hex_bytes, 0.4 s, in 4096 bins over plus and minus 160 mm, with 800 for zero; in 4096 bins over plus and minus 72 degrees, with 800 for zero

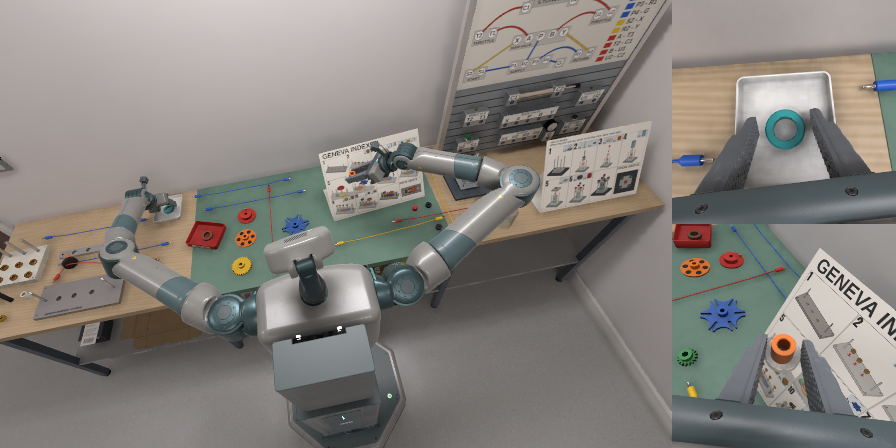R -16 953 894, -69 64 33, 43 0 90, 39. L -879 1157 962, -14 84 52, 97 0 26, 61. Base. Camera 1192, -7 82 57, 100 8 0

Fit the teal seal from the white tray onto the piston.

800800800800800800C507D980383680080080085E800800800
